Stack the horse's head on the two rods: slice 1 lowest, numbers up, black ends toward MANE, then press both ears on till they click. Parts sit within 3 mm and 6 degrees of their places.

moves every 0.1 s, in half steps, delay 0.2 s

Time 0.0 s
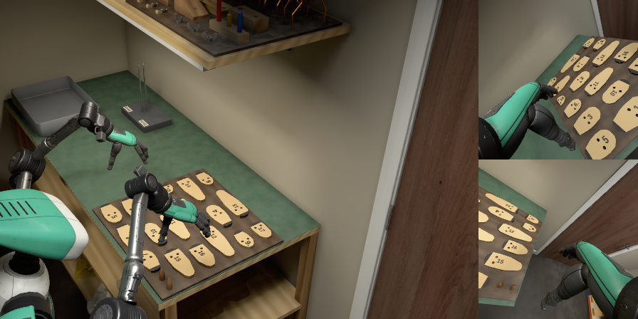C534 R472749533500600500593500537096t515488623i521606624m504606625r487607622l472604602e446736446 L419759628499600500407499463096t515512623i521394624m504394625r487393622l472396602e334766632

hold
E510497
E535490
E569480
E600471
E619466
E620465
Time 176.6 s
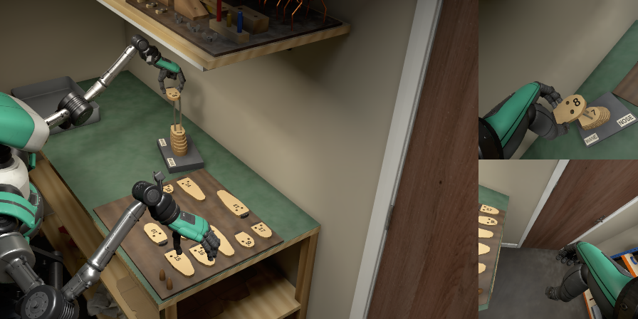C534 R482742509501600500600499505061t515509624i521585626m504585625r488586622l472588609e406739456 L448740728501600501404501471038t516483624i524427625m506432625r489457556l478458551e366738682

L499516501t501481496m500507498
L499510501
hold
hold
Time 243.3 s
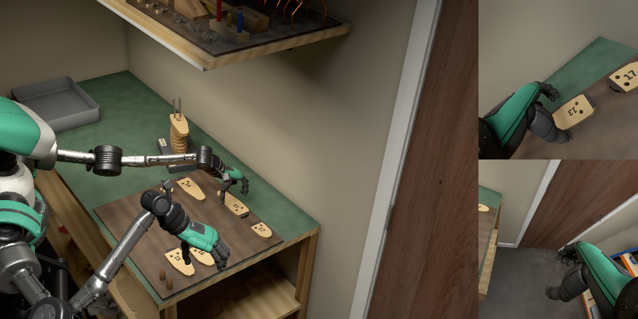C534 R488742501501600500600499505061t515509624i521585626m504585625r488586622l472588609e413739448 L507797637502600501418502443075t514498625i524408625m506409626r490460566l478461560e401760633

L500530497t500496500i500505500m500505500
L500528497t500496500i500505500m500505500
L500522497t500496500i500505500m500505500
L500516500t500496500i500505500m500505500
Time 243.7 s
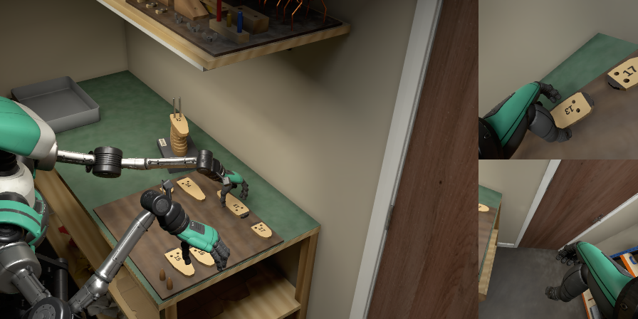C534 R488742501501600500600499505061t515509624i521585626m504585625r488586622l472588609e413739448 L507802637502600501418502443065t515494625i524414625m506414626r490460566l478461560e401761633

L500510500t500496500i500505500m500506500
Lt500496500i500505500m500506499
Lt500496500i500505500m500503499
L499500501t500497500i500501500m500502499
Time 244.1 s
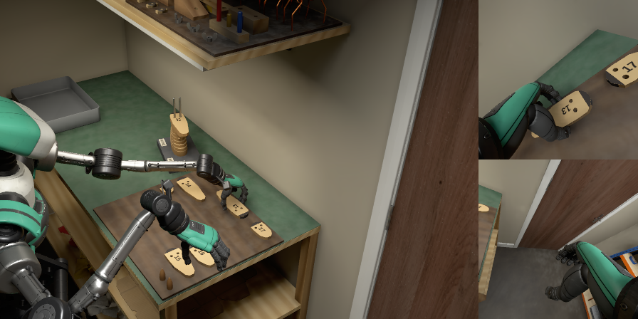C534 R488742501501600500600499505061t515509624i521585626m504585625r488586622l472588609e413739448 L507805636502600501418502443055t515490625i524420625m506421626r490460566l478461560e401762632

Lt500489499i500504499m500505499r500500499l501500498
L499496501t501481498i499508499m500509498r500500497
L500478500t501479497i499509499m499511498l501500497
L500458500t501478497i499511499m499512498r500500497
L500448500r500500497l501500497
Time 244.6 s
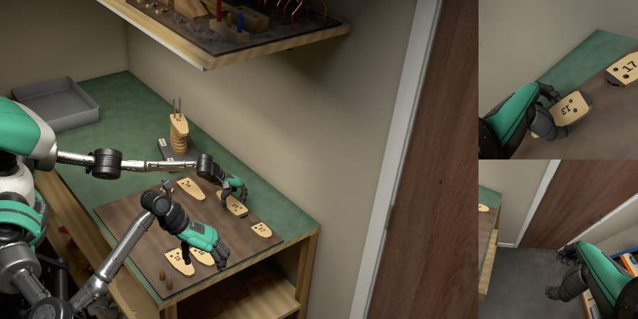C534 R488742501501600500600499505061t515509624i521585626m504585625r488586622l472588609e413739448 L507805637502600501418502443051t515488624i524422625m507422625r490460564l479461558e401762632

L499452499m500512497r500500497e506476508
L499468499r500500497l500500498e505482507
Lr500499497l500500498e503492503
L499500501499500501500
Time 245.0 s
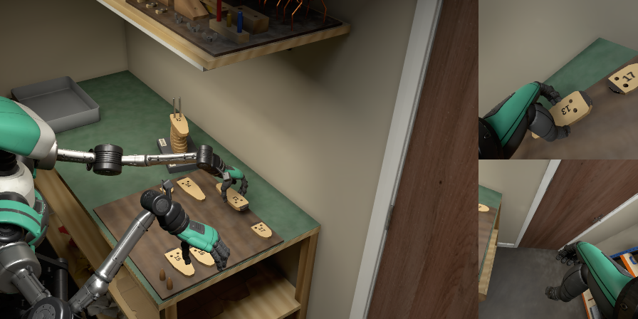C534 R488742501501600500600499505061t515509624i521585626m504585625r488586622l472588609e413739448 L507795636502600501418502443051t515488625i523422626m506423626r490460560l479461555e402759633

Lr500499498l500499498
L500498500
L497498500
L482496499500498500500r500499499l500499499
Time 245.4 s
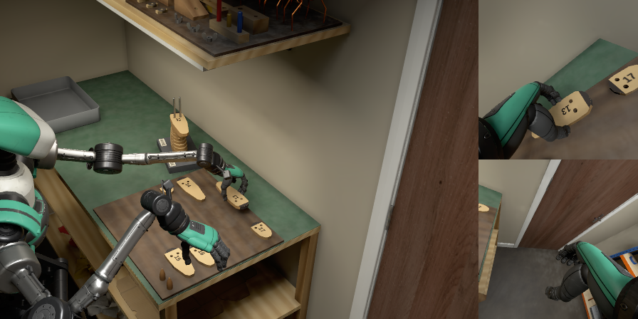C534 R488742501501600500600499505061t515509624i521585626m504585625r488586622l472588609e412739448 L507795637501600501418501443051t515488625i524423626m506423626r490459557l479460552e402758634

L460494499500494500500
L433496499500492500500
L411502500500492500500r499498499l500499499
L398508499500490500500
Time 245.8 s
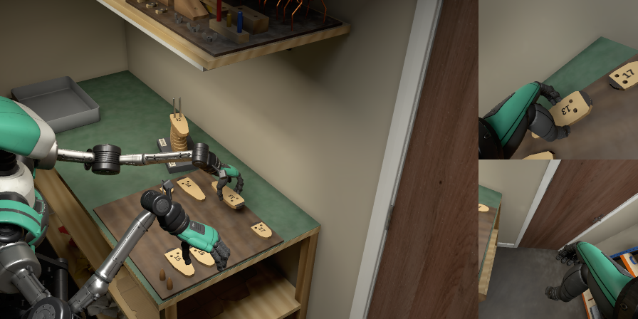C534 R488742501501600500600499505061t515509624i521585626m504585625r488586622l472588609e412739448 L502794636502600501419502441051t515488625i524423626m506423626r490458556l478459551e399761637

L394508498500488500500
L391508498500488503500e437542548
L391508498500490503500e437534545
L391510498500490503500e434530540
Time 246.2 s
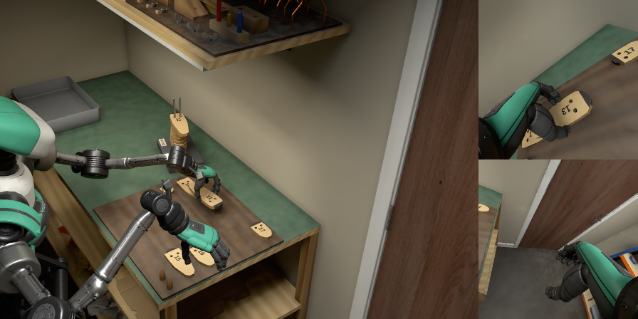C534 R488742501501600500600499505061t515509624i521585626m504585625r488586622l472588609e412739448 L481796636503600501424503435051t515488625i524423626m506423626r490457556l478458551e387773647

L392508496499488501500e434524534
L391508498499488501500
L392510496500488503500
L399518497500490503500
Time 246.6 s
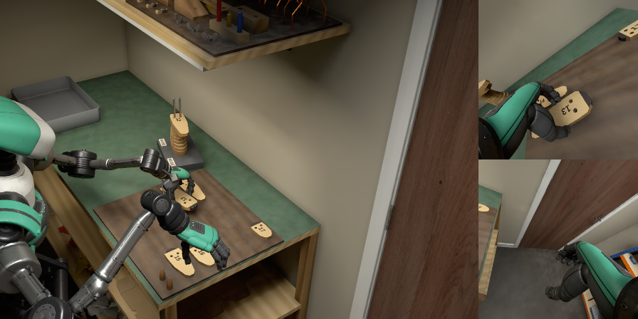C534 R488742501501600500600499505061t515509624i521585626m504585625r488586622l472588609e413739448 L459797635503600501429503429051t515488625i524423626m506423626r490457556l478458551e372780656

L409526498500490503500
L438532500500492503500
L467534500499494501500
L489522501
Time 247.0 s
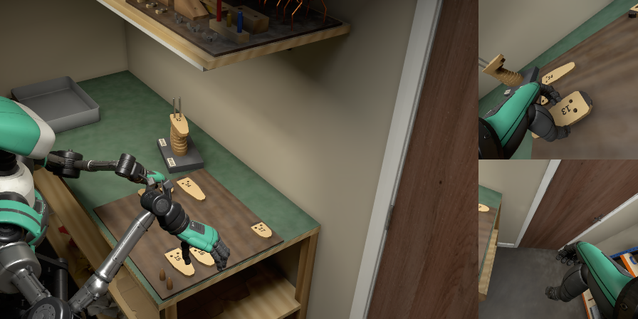C534 R488742501501600500600499505061t515509624i521585626m504585625r488586622l472588609e412739448 L439802634502600502434503425051t515488625i524423626m506423626r490457556l478458551e358784661

L497508500
hold
hold
hold
L500502500t501483498i499508499m500508498
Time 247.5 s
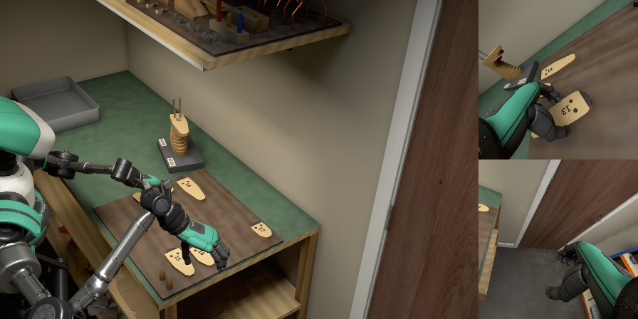C534 R488742501501600500600499505061t515509624i521585626m504585625r488586622l472588609e412739448 L436805634501600501436502423051t515488625i524423626m506423626r490457556l478458551e354785661

L500504500t500494500i500503500m500503500
Lt500501500i500499500m500499500
Lt500501500i500499500m500499500
Lt500501500i500498500m500498500
L500500500t500502500i500498500m500498500
L499488499500506500500t500506500i500493500m500493500r500501501l500501501
L499476499500516500500t500512500i500489500m500488500r500501502l501503503
L500474500500536500500t500508500r500502506l500501504e482474532
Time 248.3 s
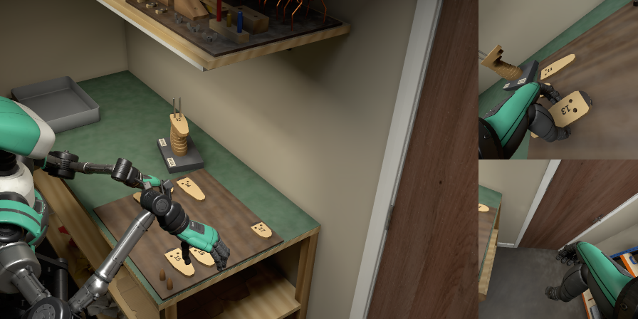C534 R488742501501600500600499505061t515509624i521585626m504585625r488586622l472588609e412739448 L436805634501600501436501424057t515491625i524419626m507419626r490457556l478458551e354785661

L500482500500554500500t500502500r500501504l501502504
L499484501500564500500r500503504l501501505
L500484500500566500500r500501505l501501504
L501486499499566499500
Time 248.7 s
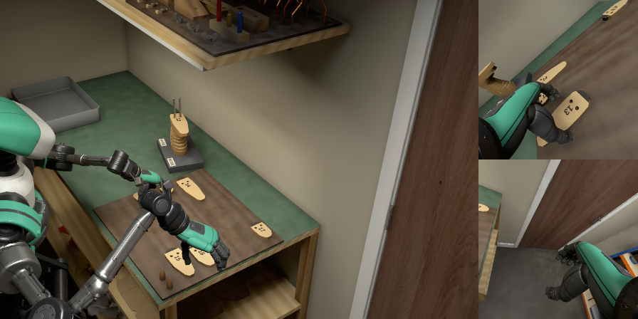C534 R488742501501600500600499505061t515509624i521585626m504585625r488586622l472588609e413739448 L436801634501600501416501445076t515499625i524409626m507408626r490459561l478461555e350781667

L504486496499566499500r500499503l500500502
L505488494499566499500
L507488495499566501500
L508490494499566501500
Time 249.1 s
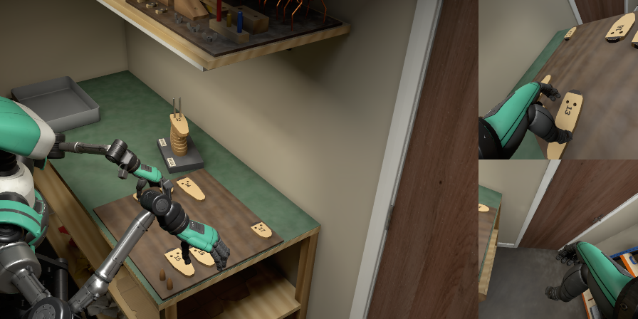C534 R488742501501600500600499505061t515509624i521585626m504585625r488586622l472588609e413739448 L437798633502600500401502490075t515498625i524409626m507408626r490460565l478461559e342772674

L510492492497564500500
L510496492497564500500
L510494492500566500500
L511494491500566500500
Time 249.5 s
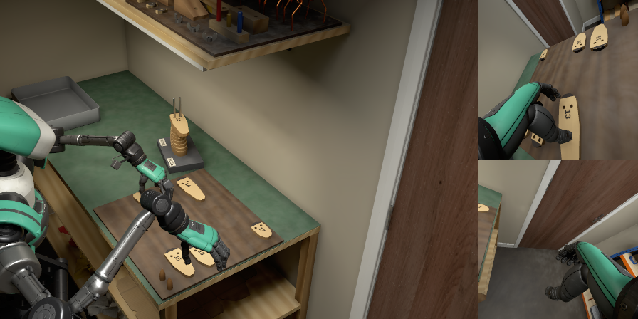C534 R488742501501600500600499505061t515509624i521585626m504585625r488586622l472588609e413739448 L439796632500600498407501536075t515498625i524409626m507408626r490460566l478461560e341768676

L509494490499566501500
L509494490499566501500
L511494491500568500500
L511494491500568500500
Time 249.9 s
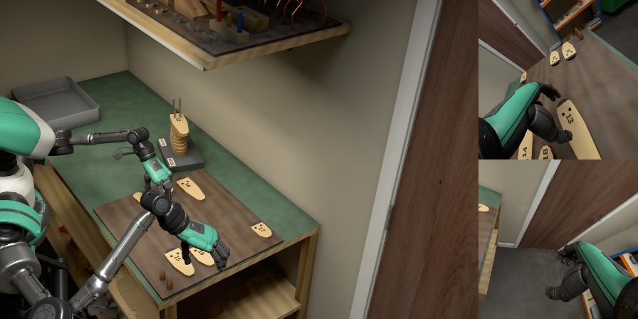C534 R488742501501600500600499505061t515509624i521585626m504585625r488586622l472588609e413739448 L441795630499600497434501575075t515498625i524409626m507408626r490460566l478461560e349769674

L509494490500566503500
L509496490500566503500
L509498490501566501500
L508502491500566500500
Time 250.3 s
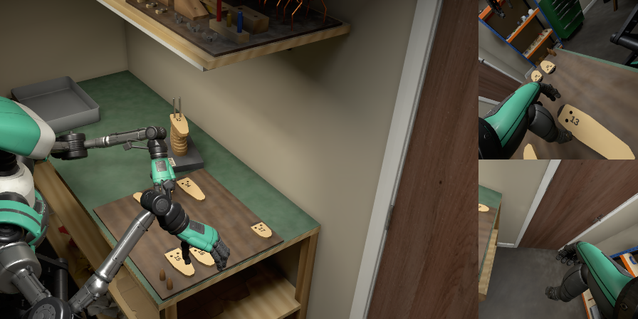C534 R488742501501600500600499505061t515509624i521585626m504585625r488586622l472588609e413739448 L443794628497600497476502597075t515498625i524409626m507408626r490460566l478461560e362770670

L505508494500566500500e558476472
L504512496501564501500e552460482
L503512497501564501500e549450488
L501514499501564501500e545448487
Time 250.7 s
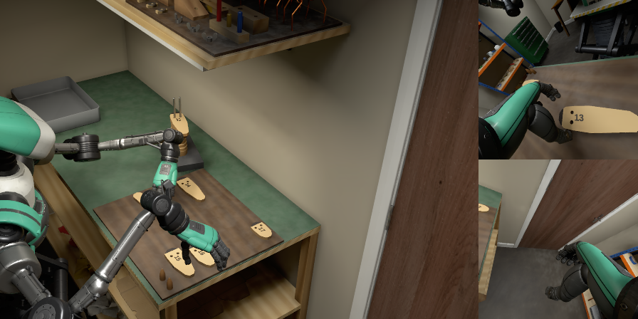C534 R488742501501600500600499505061t515509624i521585626m504585625r488586622l472588609e413739448 L444795626496600499524502597075t515498625i524409626m507408626r490460566l478461560e376767663

L500512500501558501500e539452487
L500506500500536500500e524464492
L500502500500514500500
Le500488503
